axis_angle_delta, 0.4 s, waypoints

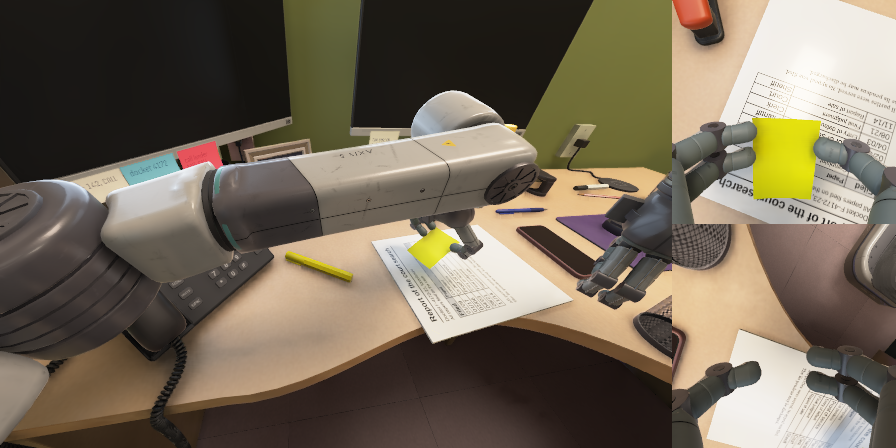R 540 -430 86, 0 0 -100, -57 82 0, 35, tips 0 -27 130, 12 25 130, -12 25 131. L 678 -263 60, 22 -36 -91, -88 -47 -2, 45, tips 0 32 130, 12 -29 131, -12 -30 131. Head -6 8. Camera 366 -13 340, 79 -11 -60, -9 -99 5

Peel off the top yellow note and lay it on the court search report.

right position: 0.0 0.0 0.0; gripper: 3.5; thumb: 0.0 0.0 0.0; index: 0.0 0.0 0.0; middle: 0.0 0.1 0.0
left position: -2.5 -5.7 -3.1; rotation: -0.33 -0.31 -0.89 3.5; gripper: 3.0; thumb: 0.0 -0.6 -0.2; index: 0.0 0.4 -0.2; middle: 0.0 0.5 -0.1
